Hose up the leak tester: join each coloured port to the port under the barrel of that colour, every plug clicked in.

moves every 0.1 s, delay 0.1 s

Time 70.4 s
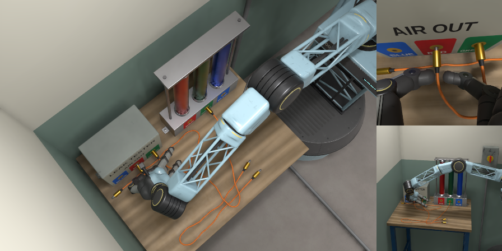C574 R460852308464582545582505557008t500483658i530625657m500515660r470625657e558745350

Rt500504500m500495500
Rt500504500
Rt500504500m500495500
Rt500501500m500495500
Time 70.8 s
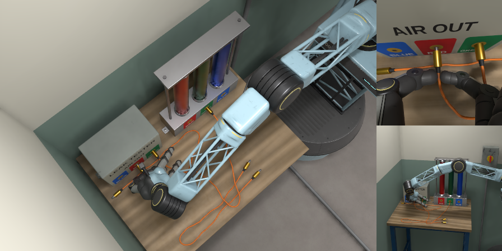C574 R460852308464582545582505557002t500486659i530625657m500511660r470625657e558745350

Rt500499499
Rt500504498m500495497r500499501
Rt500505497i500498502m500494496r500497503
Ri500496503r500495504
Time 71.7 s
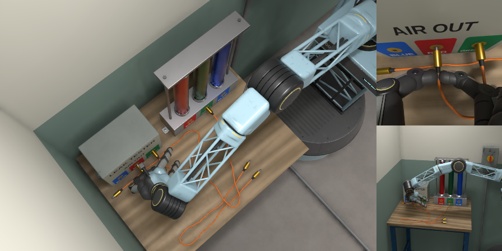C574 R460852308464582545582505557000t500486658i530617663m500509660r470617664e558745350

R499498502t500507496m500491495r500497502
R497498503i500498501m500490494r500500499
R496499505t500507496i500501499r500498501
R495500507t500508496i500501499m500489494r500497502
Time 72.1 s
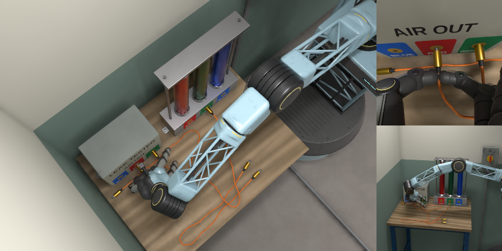C574 R460851308464582545582505557000t500486658i530613666m500509660r470613666e558745351

R495499508i500498501m500488493
R494500509t500509495
R493500510m500487492
R492500511m500486492
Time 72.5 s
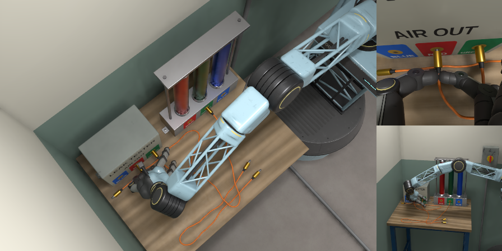C574 R459851309464582545582505557000t500487658i530612667m500509659r470610668e558744351

R491499512t500510495i500499500m500485492
R492500512m500485491
R491500513
R490500515t500511494i500499501m500483491
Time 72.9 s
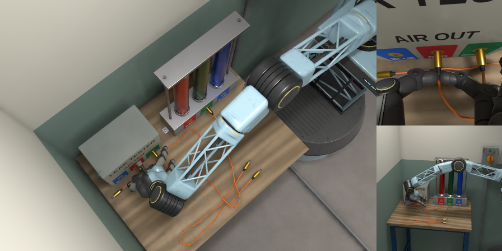C574 R458851310464582544582505557000t500487657i530610667m500509659r470610668e557744352

R489500518
R487500519t500512494m500482490r500499501
R486500521
R485499523501502501500t500512493i500498501m500480489r500498501
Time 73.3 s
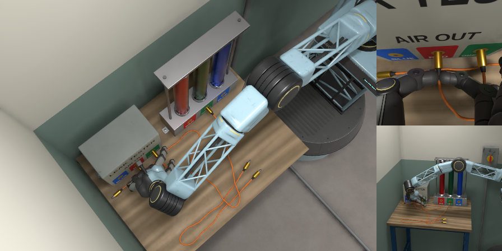C574 R458852310464582544581505558000t500487657i530609668m500509658r470610668e557744352

R500499501500501500500 B500500500
hold
Rt500513493i500499501m500480488r500498501
Rt500510494m500484490
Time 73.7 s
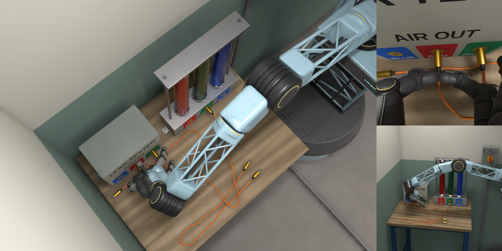C574 R458851309464582545582505557000t500488657i530608669m500508659r470608669e557745352

R497499505t500508496i500501500m500487493r500501500
R498500504t500506497i500502499m500491495r500502499
R499499503501501501500t500504499i500504497m500495498r500504497
R500499500t500503499i500505496m500496499r500505496
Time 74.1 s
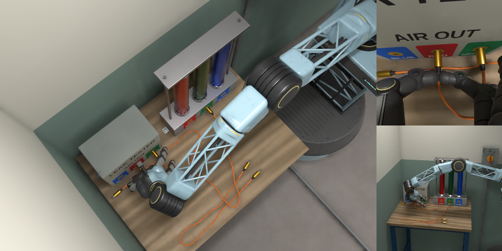C574 R459851309464582545582505557000t500487658i530609669m500508659r470609669e558745351

R501500498i500506496r500506496
R502500498i500506496r500506496
R502500498t500504498i500503498m500494497r500503498
Rt500505497r500499500
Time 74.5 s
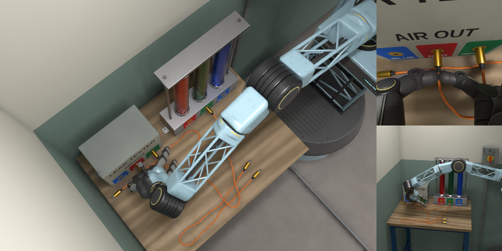C574 R459851309464581546582505557000t500487658i530615664m500509660r470615665e558745351

Ri500499501m500493496r500498501
Rt500506497i500498501m500492496
Rt500506496m500491495
R503498496i500499500m500492495
R507492490502497502500t500501498i500504497m500499498r500504498
R512486483503493504500t500494499i500508494m500507499r500508494
R517481476504490506500t500491500i500509493m500511499r500509492
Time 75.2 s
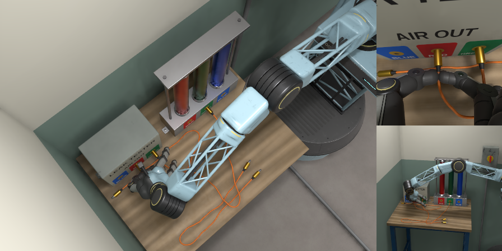C574 R461848306459579545579506560000t500487657i530617663m500510660r470619662e560742349

R515481477504488507500t500491500i500508494m500511500
R512485479504485508500m500507501r500505496
R510487480503484508500
R508489482502483508500t500499500
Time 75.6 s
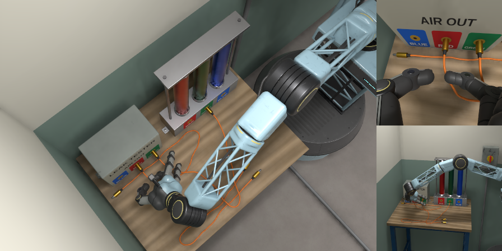C574 R466842297444573540567510574018t500478658i530625657m500520660r470620661e569731344

R507491483500483508500r500504496e523475491
R505492484500483508500
R504493483499483508500r500503497
R501495484498482507500r500504496
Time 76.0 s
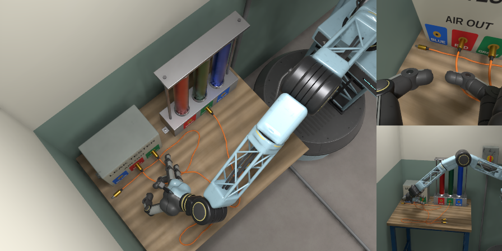C574 R468838290428565525545516588019t500478658i530625657m500520660r470621660e578722341

R499495484498481506500r500503497
R497495483498482505500r500503497
R494496482498482503500
R490497483498481501500r500503497
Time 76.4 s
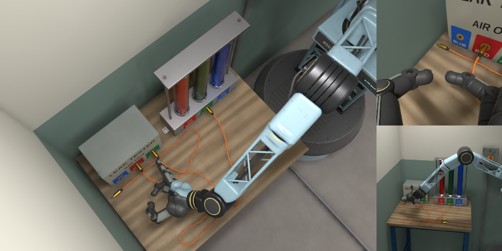C574 R467836282419559503518521596019t500478658i530625657m500520660r470621661e583717340

R487497483498481499500
R484498483499481498500
R480500482500481497500r500503497
R478501483500481496500
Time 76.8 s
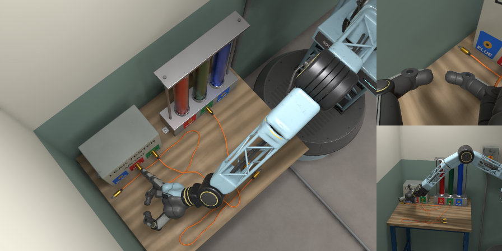C574 R461835274423560480492522597019t500478658i530625657m500520660r470620662e579717343

R476502485500481496500r500503497
R476504488500481497500r500503497
R477506491500482498500r500506494
R478506496500485498500
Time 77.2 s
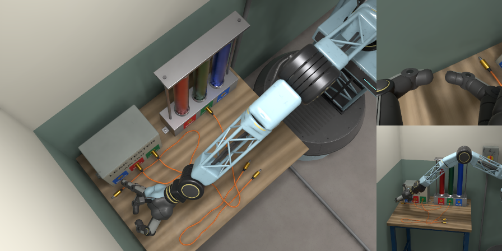C574 R452838267435565460465522591019t500478658i530625657m500520660r470617663e567722352

R482506499500488499500
R487505500499492500500
R490503502499495500500
hold
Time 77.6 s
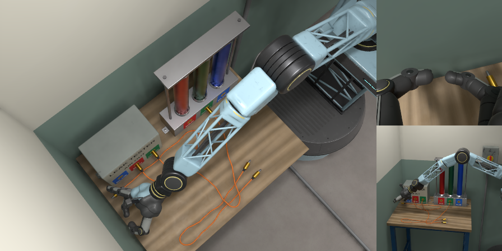C574 R446841267442566452453522586019t500478658i530625657m500520660r470619662e558727360

hold
hold
hold
Ri500502498r500508493
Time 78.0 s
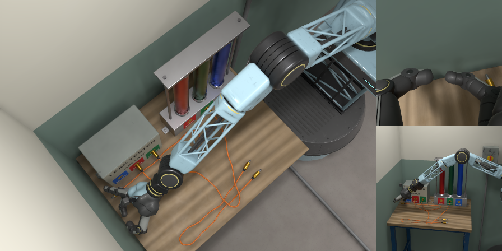C574 R446841267442565451453522585019t500478658i530625657m500520660r470619662e557728361

R500500500
hold
Ri500501499r500503497
hold
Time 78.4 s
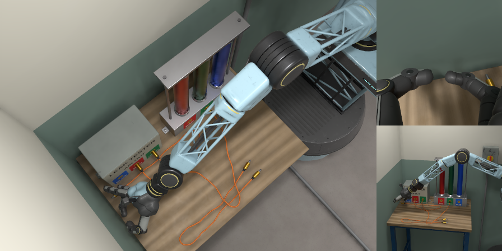C574 R446841267442565451453522585019t500478658i530625657m500520660r470626656e557728361

hold
hold
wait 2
R498503503500499500500
R496507506500498500500
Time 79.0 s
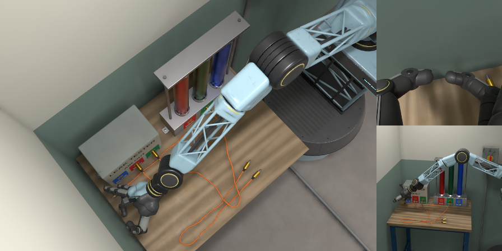C574 R446841267442565451452522585019t500478658i530625657m500520660r470626656e557728362

R495512506
R497515503
R499513501
R500508501
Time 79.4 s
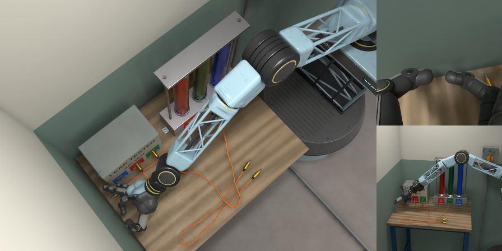C574 R444847269443565450451522585019t500478658i530625657m500520660r470626656e553733365

R501505500
R502504498
R502501497
R505499494
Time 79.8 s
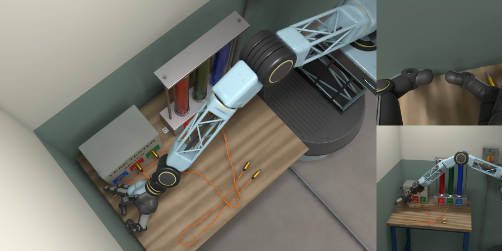C574 R445848268443565450451522585019t500478658i530625657m500520660r470626656e552734365

R509499490
R512500486
R515500482
R518500479
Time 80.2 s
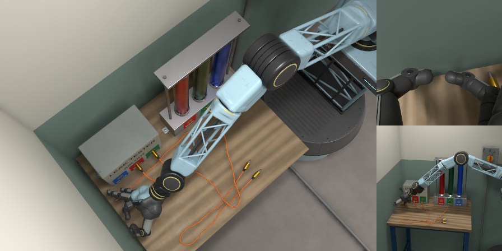C574 R450848263443565450451522585019t500478658i530625657m500520660r470626655e555733361

R520500477
R519500476
R519500477
R519500477
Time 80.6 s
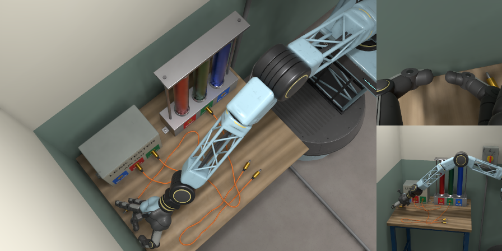C574 R458848253443565450451522585019t500478658i530625657m500520660r470626655e562733352

R516500481
R514500484
R510500489
R507499492501500500500
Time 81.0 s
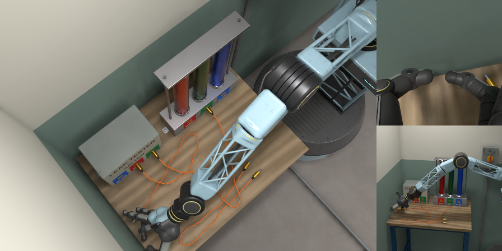C574 R464848246443565450452522585019t500478658i530625657m500520660r470626655e567732346

R503495497503499501500
R501490502505499503500
R499485511508498505500
R499486518510496506500
